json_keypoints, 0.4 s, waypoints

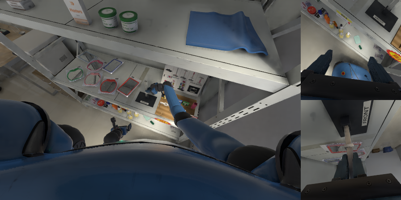R 621 89 930, 20 72 -67, -97 26 -1, 15. L 263 228 948, 53 4 -85, 20 -98 8, 94. Base. Camera 95 7 1709, 48 5 -88, 11 -99 0
{"right": {"points": [597.2, 2.9, 1010.3, 637.9, 84.2, 929.9, 604.0, 93.3, 929.7]}, "left": {"points": [199.9, 223.8, 1050.1, 274.2, 172.6, 952.5, 251.8, 284.0, 943.6]}, "base": [0.0, 0.0, 0.000]}

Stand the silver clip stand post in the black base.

{"right": {"points": [597.3, 3.0, 1002.3, 630.6, 86.1, 921.8, 611.3, 91.3, 921.7]}, "left": {"points": [201.0, 224.1, 1050.1, 274.6, 172.7, 952.2, 251.2, 283.9, 942.6]}}
